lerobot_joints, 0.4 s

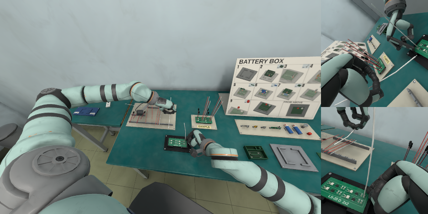R joints 50 31 -63 118 36 -69 105, 405 75 25, -9 54 -84, 96 28 7, 0, tips 18 37 68, 14 40 105, 5 37 63. L joints 50 80 -50 119 -91 39 137, 468 191 99, 18 -17 -97, -34 92 -22, 0, tips 15 -34 91, 17 -44 92, 6 -37 55. Torso joints 195. Base. Head 29 39. Camera 164 42 533, 55 37 -75, 47 -88 -9
{"right_j1.pos": 49.6, "right_j2.pos": 31.4, "right_j3.pos": -63.4, "right_j4.pos": 118.4, "right_j5.pos": 36.3, "right_j6.pos": -69.2, "right_j7.pos": 104.5, "right_grip.pos": 0, "right_thumb_x.pos": 17.7, "right_thumb_y.pos": 36.7, "right_thumb_z.pos": 67.8, "right_index_x.pos": 14.4, "right_index_y.pos": 40.5, "right_index_z.pos": 104.7, "right_middle_x.pos": 5.0, "right_middle_y.pos": 36.8, "right_middle_z.pos": 62.8, "left_j1.pos": 50.1, "left_j2.pos": 80.2, "left_j3.pos": -49.6, "left_j4.pos": 118.7, "left_j5.pos": -91.3, "left_j6.pos": 38.7, "left_j7.pos": 137.4, "left_grip.pos": 0, "left_thumb_x.pos": 14.7, "left_thumb_y.pos": -34.0, "left_thumb_z.pos": 90.6, "left_index_x.pos": 16.6, "left_index_y.pos": -43.6, "left_index_z.pos": 92.0, "left_middle_x.pos": 5.7, "left_middle_y.pos": -36.9, "left_middle_z.pos": 54.9, "t1.pos": 195.2, "forward.pos": 0.0, "left.pos": 0.0, "turn_left.pos": 0.0, "pan.pos": 28.5, "tilt.pos": 39.0}

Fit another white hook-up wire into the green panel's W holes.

{"right_j1.pos": 49.6, "right_j2.pos": 31.3, "right_j3.pos": -63.5, "right_j4.pos": 118.2, "right_j5.pos": 36.2, "right_j6.pos": -69.1, "right_j7.pos": 104.5, "right_grip.pos": 0, "right_thumb_x.pos": 17.9, "right_thumb_y.pos": 37.6, "right_thumb_z.pos": 68.1, "right_index_x.pos": 13.6, "right_index_y.pos": 41.3, "right_index_z.pos": 105.3, "right_middle_x.pos": 4.9, "right_middle_y.pos": 36.8, "right_middle_z.pos": 62.7, "left_j1.pos": 33.2, "left_j2.pos": 81.7, "left_j3.pos": -38.4, "left_j4.pos": 127.0, "left_j5.pos": -76.3, "left_j6.pos": 24.8, "left_j7.pos": 105.8, "left_grip.pos": 0, "left_thumb_x.pos": 15.1, "left_thumb_y.pos": -37.7, "left_thumb_z.pos": 88.8, "left_index_x.pos": 16.9, "left_index_y.pos": -41.1, "left_index_z.pos": 90.3, "left_middle_x.pos": 5.7, "left_middle_y.pos": -36.9, "left_middle_z.pos": 55.6, "t1.pos": 195.1, "forward.pos": 0.1, "left.pos": 0.0, "turn_left.pos": 0.0, "pan.pos": 28.5, "tilt.pos": 39.0}
